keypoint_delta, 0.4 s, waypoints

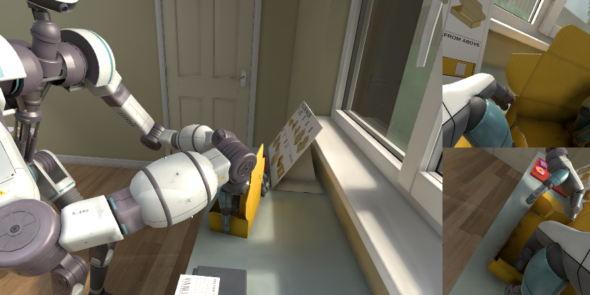R 29 521 645, -5 96 -27, 20 27 94, 14, tips 24 33 150, 24 78 149, 9 55 79. L 93 509 832, -16 57 -80, -98 1 20, 119, tips 18 13 152, 29 -128 154, 6 -125 155. Base. Camera 1346, 1 39 92, 100 -1 0

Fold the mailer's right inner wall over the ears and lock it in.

R500506501501503512496496487t500511497i500498500m500500501 L500501497498499501498500499t500501500i500499500m500498500 B500500500
